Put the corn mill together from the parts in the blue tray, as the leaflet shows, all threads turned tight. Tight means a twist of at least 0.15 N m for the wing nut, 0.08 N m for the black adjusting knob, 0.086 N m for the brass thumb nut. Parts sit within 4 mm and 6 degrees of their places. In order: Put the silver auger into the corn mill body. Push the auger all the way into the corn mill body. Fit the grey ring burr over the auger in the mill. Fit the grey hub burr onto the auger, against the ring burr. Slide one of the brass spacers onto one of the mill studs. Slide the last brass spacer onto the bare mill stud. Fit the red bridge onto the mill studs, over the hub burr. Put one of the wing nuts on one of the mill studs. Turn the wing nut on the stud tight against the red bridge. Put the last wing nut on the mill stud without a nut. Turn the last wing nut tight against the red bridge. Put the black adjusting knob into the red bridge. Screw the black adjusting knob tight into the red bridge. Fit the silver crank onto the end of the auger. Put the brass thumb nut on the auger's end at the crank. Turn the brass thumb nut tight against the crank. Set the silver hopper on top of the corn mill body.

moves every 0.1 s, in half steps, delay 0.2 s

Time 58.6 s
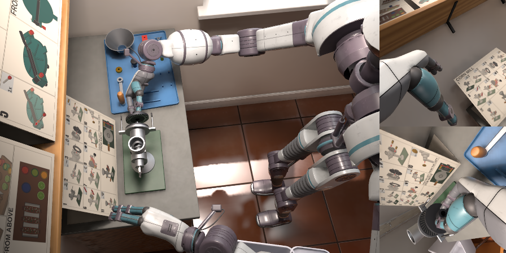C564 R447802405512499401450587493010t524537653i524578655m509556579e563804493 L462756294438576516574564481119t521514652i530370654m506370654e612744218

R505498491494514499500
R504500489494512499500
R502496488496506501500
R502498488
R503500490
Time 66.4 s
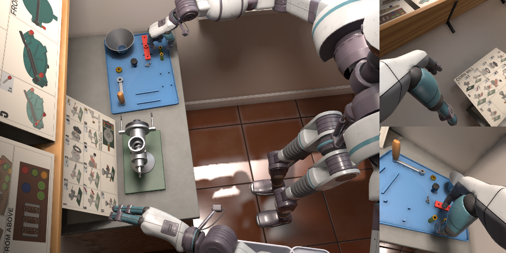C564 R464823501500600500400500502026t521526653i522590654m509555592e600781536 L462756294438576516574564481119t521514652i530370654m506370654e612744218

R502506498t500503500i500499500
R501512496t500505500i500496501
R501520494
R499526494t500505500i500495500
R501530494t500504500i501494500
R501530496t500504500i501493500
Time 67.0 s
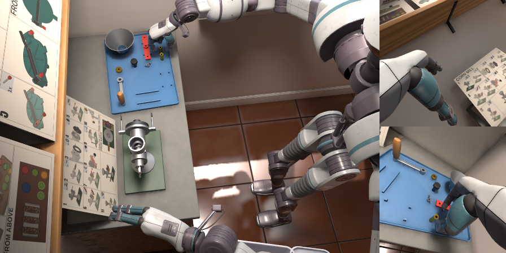C564 R465826500500600500400500502018t521531653i522586655m509555592e600783535 L462756294438576516574564481119t521514652i530370654m506370654e612744218

R500528500t500504500i501494500
R500524500t500504500i501493500
R500516500t500505500i501494500
R500510500t500505500i501494500
R500506500t500505500i500496500
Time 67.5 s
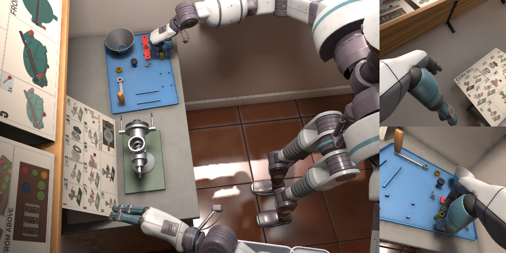C564 R465833499500600499400500502008t521537653i524577655m509555592e601786533 L462756294438576516574564481119t521514652i530370654m506370654e612744218

Rt500505500i500499500
Rt500501500i500497499
Rt500506498i501490497m500500499
Rt501512496i503483495m500499496
Rt502517494i504479493
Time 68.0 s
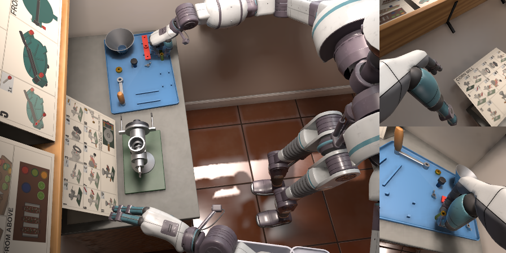C564 R465834499500600500400500502002t521542653i524574655m509555592e601786533 L462756294438576516574564481119t521514652i530370654m506370654e612744218

R500498500m500500496
R502492500m500500496
R502484500i502481493m500500496
R500472498494498503500m500500496
R499464496489496506500
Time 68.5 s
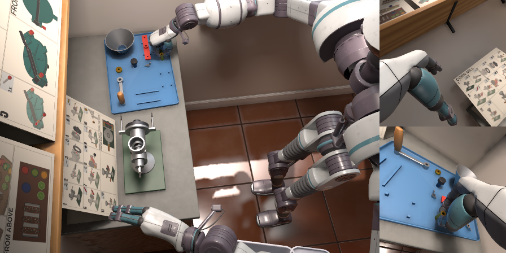C564 R465832499500600500400500502000t520543653i525572655m509554585e601785533 L462756294438576516574564481119t521514652i530370654m506370654e612744218

R497456492483494509500t504516495m500500496
R494454485477494509500
R488458475471492510500
R483464468469490513500i503482494m500501498
R480468462468488513500
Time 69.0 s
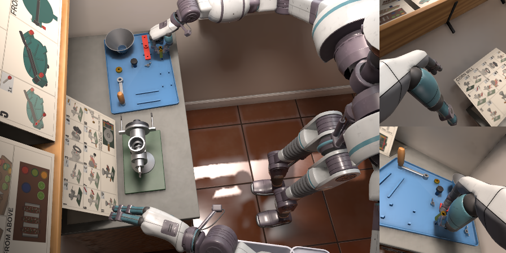C564 R463823496493599485400493498000t520542653i525571655m509554580e603784535 L462756294437576516574565481119t521514652i530370654m506370654e612744218

R480470458466488513500
R480474456466488513500
R477476455465486511500
R475476451465486507500
R472480449464486505500t505517495i502483493m500501500
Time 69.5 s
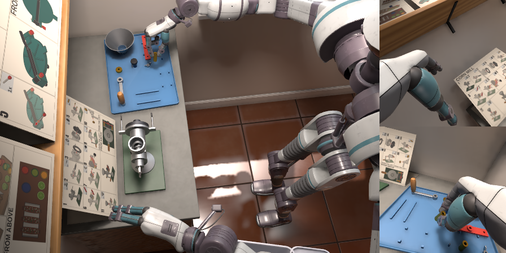C564 R457813483486587453403479490000t520542653i525571656m509555579e601790530 L462756294438576516574564481119t521514652i530370654m506370654e612744218

R472484445466486503500
R471488442466484501500
R469490440467486495500
R467494438468488490500
R466494436468490487500
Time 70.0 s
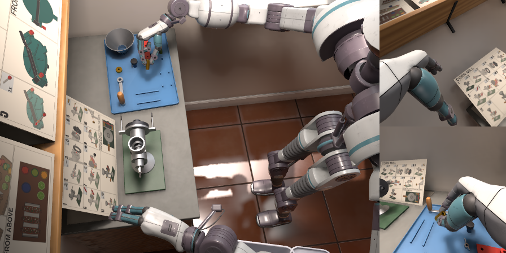C564 R451809469492571430405474484001t521542653i525571655m509556579e589799518 L462756294438576516574564481119t521514652i530370654m506370654e612744218

R466496434469490482500
R466494436471492480500
R466492436473494478500
R469496438474496475500
R471494440476498473500
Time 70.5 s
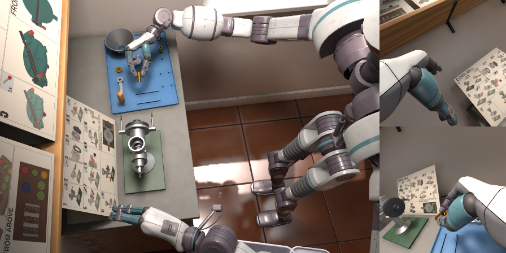C564 R443806452508548413403483482001t521542653i525571655m509556579e574803505 L462756294438576516574564481119t521514652i530370654m506370654e612744218

R473496441478502471500t506517495
R474496445478504471500
R476496447480506471500
R476496449481508468500
R478496449481508468500
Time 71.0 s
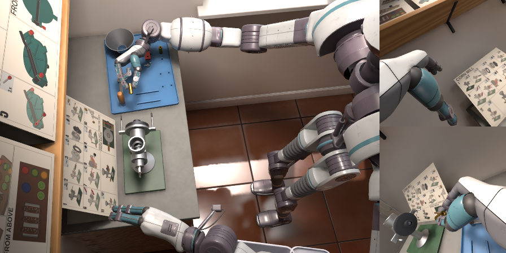C564 R435804434518522404402507483001t522542653i525571655m509556579e565804495 L462756294438577516574564481119t521514652i530370654m506370654e612744218

R482498448484508470500
R488498447486508474500
R493498451487506480500
R498500456490504485500
R500500462494504489500
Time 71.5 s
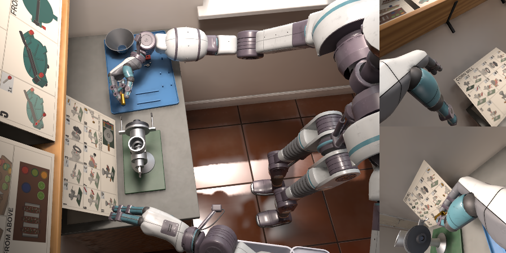C564 R431802422516505401405528486001t523542653i525571655m509556579e562806489 L462756294438576516574564481119t521514652i530370654m506370654e612744218

R502498471
R503500481500502498500
hold
hold
hold
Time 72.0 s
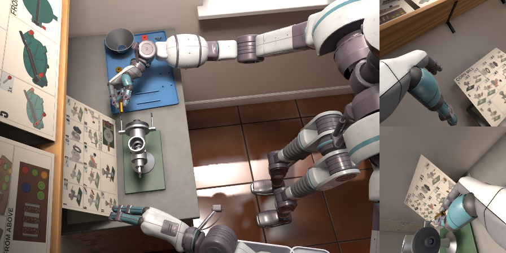C564 R431802414514500401407534487001t523542653i525571655m509556579e562807486 L462756294438576516574564481119t521514652i530370654m506370654e612744218

hold
hold
R500502498498500500500
R499502494
R499504492498500500500
R499502490498500500500
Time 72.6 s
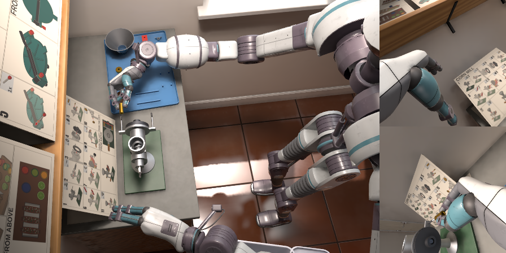C564 R431802413514499401407534487001t523542653i525571655m509556579e562808486 L462756294438576516574564481119t521514652i530370654m506370654e612744218

R500504488
R500502488
R500500488
R501498490
R503500490
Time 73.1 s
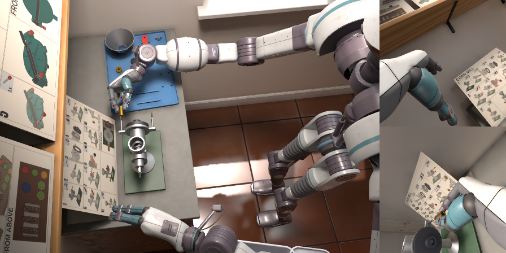C564 R431803410514499401407534487001t523542653i525571655m509556579e562808484 L462756294438576516574564481119t521514652i530370654m506370654e612744218

R501500494
hold
R500500500
hold
hold
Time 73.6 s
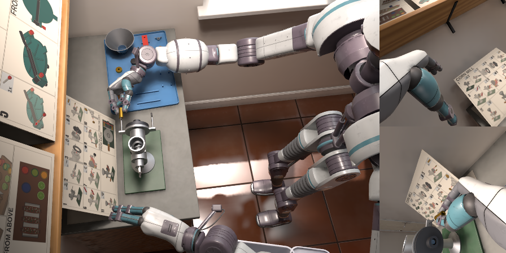C564 R431802409514499401407534487001t523542653i525571655m509556579e562809484 L462756294438576516574564481119t521514652i530370654m506370654e612744218

R501500492
R503500479t503518494
R505500463
R505500453
R507500450
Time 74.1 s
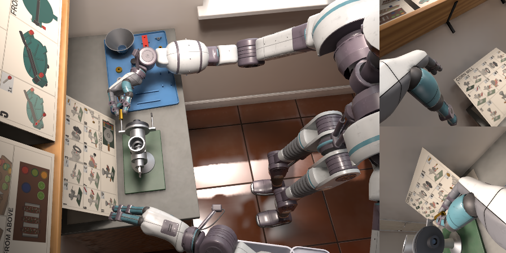C564 R432803405514499401407534487001t522542653i525571655m509556579e562809482 L462756294438576516574564481119t521514652i530370654m506370654e612744218

R506500455e501506490
R504500469e499502494
R502500484e499502496
R501500494e502500498
hold
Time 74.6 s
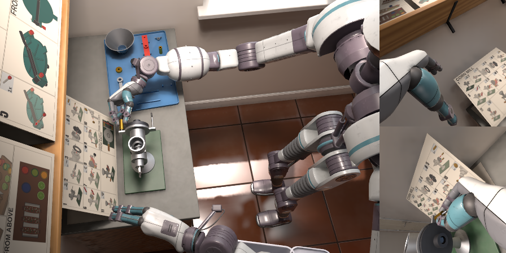C564 R433802396514499401407534487001t522542653i525571655m509556579e562811479 L462756294438576516574564481119t521514652i530370654m506370654e612744218

hold
hold
Rt503513496i502488496
Rt501505499i501496499
Rt500499500i499500500
Ri499500500
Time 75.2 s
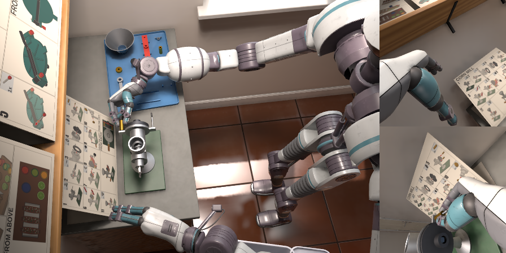C564 R433802396514499401407534487001t523542653i525571655m509556579e562811479 L462756294438576516574564481119t521514652i530370654m506370654e612744218

Rt500499500i500501500
hold
Rt500498499i500503499
Rt500493500i499508499m500499504
Rt499490500i498511500m500498508
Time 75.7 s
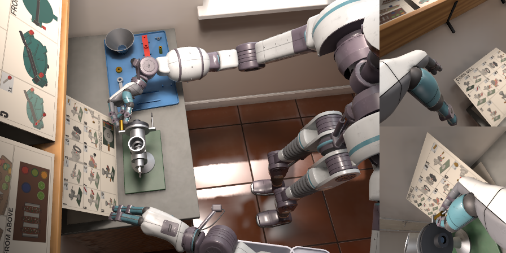C564 R433802396514499401407534487005t522539653i525574655m509556579e562811479 L462756294438576516574564481119t521514652i530370654m506370654e612744218

Rt499489500i498511500m500498509
Ri498508500m499500507
Rt500497500i499505500m499500506
Rm500500503
Rm500500502
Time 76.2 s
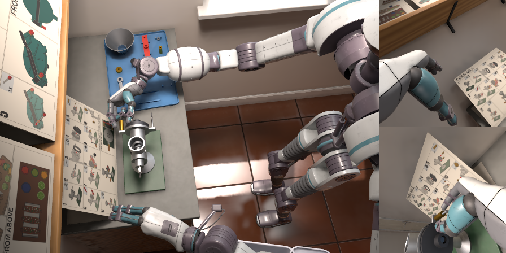C564 R433802396514499401407534487024t521527653i522588655m508554590e562811479 L462756294438576516574564481119t521514652i530370654m506370654e612744218

hold
R499500506m500500501
R498500516
R497500533
R499502547503500504500
R501502564505498507500
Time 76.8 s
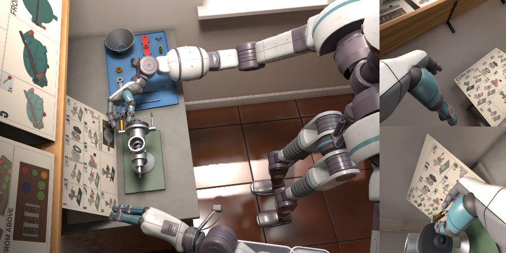C564 R433802398514499401407534487024t521527653i522589655m509554592e562810480 L462756294438576516574564481119t521514652i530370654m506370654e612744218

R508504580510496513500
R513504591515496518500
R520504594520496523500
R523502592522494527500
R527504587524494529500
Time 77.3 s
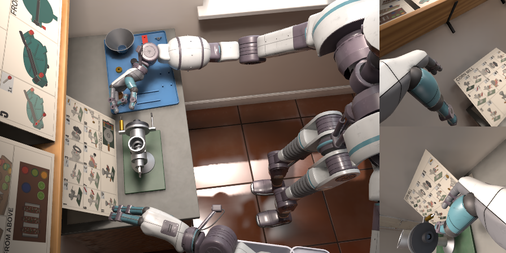C564 R435804420515511402403522488024t521527653i522589655m509554592e566807490 L462756294438576516574564481119t521514652i530370654m506370654e612744218

R526506579524496529500
R523504573524496529500
R522502566524498529500
R519500562524498529500
R521504558526498528500
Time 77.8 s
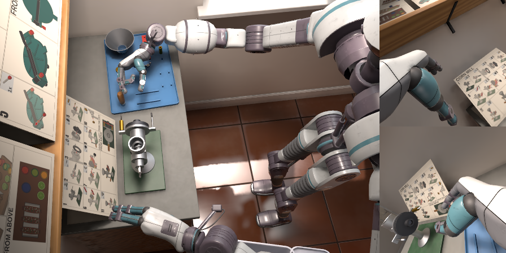C564 R442806441511536408401499487024t521527653i522589655m509554592e574805502 L462756294438576516574565481119t521514652i530370654m506370654e612744218

R521502560526500528500e536490537
R523504559526502527500e542490540
R521502562526504527500
R523504563527506522500
R523502563529508520500
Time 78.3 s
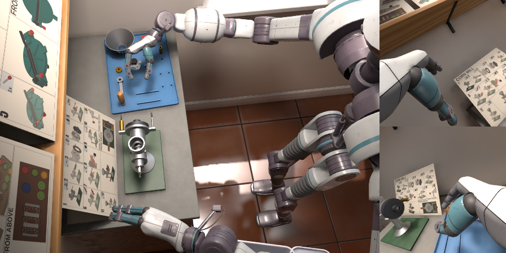C564 R447808457498559419404477486024t521527653i522589655m509554592e584802512 L462756294438576516574564481119t521514652i530370654m506370654e612744218

R524504565531510520500
R526504565533512517500
R526506565532514513500
R523504561532514510500
R521506560531514506500
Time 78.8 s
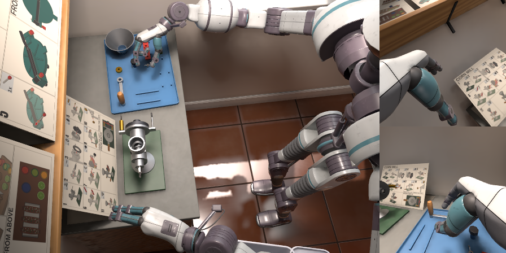C564 R452810475479577440407465487024t521527653i522589655m509554592e598798522 L462756294438576516574565481119t521514652i530370654m506370654e612744218

R521504558530514500500
R519506558531516491500
R516504554531516487500
R513506551530516484500
R513510549529516480500
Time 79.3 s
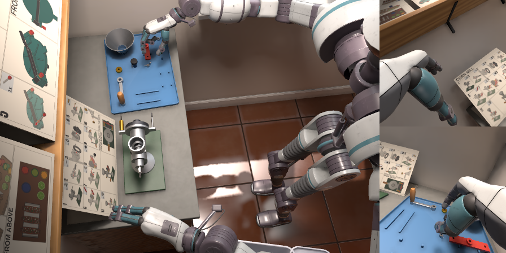C564 R457812491475591467405470491024t521527653i522589655m509554592e606788532 L462756294438576516574565481119t521514652i530370654m506370654e612744218

R511514545527514478500
R510518541527514476500
R510524539523512476500
R509528535519508479500
R507528531514506484500
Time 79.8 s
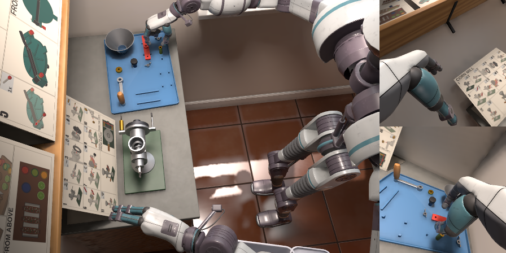C564 R460816503489599490401489498024t521527653i522589655m509554592e602780537 L462756294438576516574564481119t521514652i530370654m506370654e612744218

R506524525510504488500
R505520520
R504514514
R503508508502500500500
hold
